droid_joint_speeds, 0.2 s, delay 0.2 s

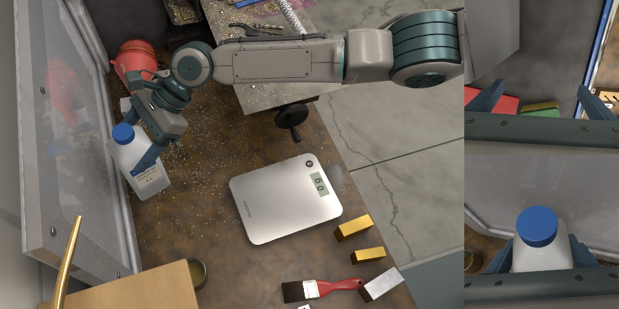R joints 45 26 37 57 -49 -54, 833 -503 187, 73 23 -64, 30 -96 0, 75. L joints 46 0 66 0 -112 0, 725 239 260, 0 0 -100, 0 -100 0, 110. Torso joints 924. Camera 735 -107 807, -12 -46 -88, -96 29 -3

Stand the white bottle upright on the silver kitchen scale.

[-0.03, 0.01, 0.08, -0.02, -0.03, 0.06, 0.40, 0.00, 0.00, 0.01, 0.00, 0.00, 0.00, 0.00, 0.000]
